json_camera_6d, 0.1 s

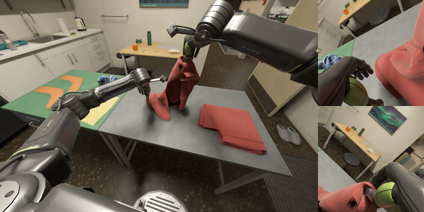R 122 -215 487, 0 44 90, -1 -90 44, 0, tips 18 47 121, 19 61 126, 4 57 125, -13 51 121, -28 53 109. L -76 -59 684, 0 72 69, 15 69 -71, 61, tips 15 -8 125, 21 -85 126, 4 -84 126, -12 -84 122, -27 -86 110. Base. Head 15 44. Camera 1333, 0 -72 -69
{"right": {"position": [0.122, -0.215, 0.487], "rotation": [-1.000, 0.005, -0.005, -0.007, -0.897, 0.442], "gripper": 0.000, "thumb": [0.018, 0.047, 0.121], "index": [0.019, 0.061, 0.126], "middle": [0.004, 0.057, 0.125], "ring": [-0.013, 0.051, 0.121], "little": [-0.028, 0.053, 0.109]}, "left": {"position": [-0.076, -0.059, 0.684], "rotation": [0.989, -0.103, 0.103, 0.145, 0.685, -0.714], "gripper": 0.061, "thumb": [0.015, -0.008, 0.125], "index": [0.021, -0.085, 0.126], "middle": [0.004, -0.084, 0.126], "ring": [-0.012, -0.084, 0.122], "little": [-0.027, -0.086, 0.110]}, "base": [0.000, 0.000, 0.000], "head": [0.262, 0.763]}

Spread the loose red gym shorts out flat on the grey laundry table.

{"right": {"position": [0.122, -0.216, 0.487], "rotation": [-1.000, 0.005, -0.006, -0.007, -0.897, 0.442], "gripper": 0.000, "thumb": [0.021, 0.076, 0.103], "index": [0.020, 0.034, 0.114], "middle": [0.004, 0.046, 0.120], "ring": [-0.013, 0.051, 0.121], "little": [-0.028, 0.053, 0.109]}, "left": {"position": [-0.068, -0.043, 0.709], "rotation": [0.980, -0.140, 0.139, 0.197, 0.684, -0.702], "gripper": 0.051, "thumb": [0.015, -0.010, 0.125], "index": [0.021, -0.082, 0.126], "middle": [0.004, -0.079, 0.126], "ring": [-0.012, -0.079, 0.122], "little": [-0.027, -0.082, 0.110]}, "base": [0.000, 0.000, 0.000], "head": [0.262, 0.763]}
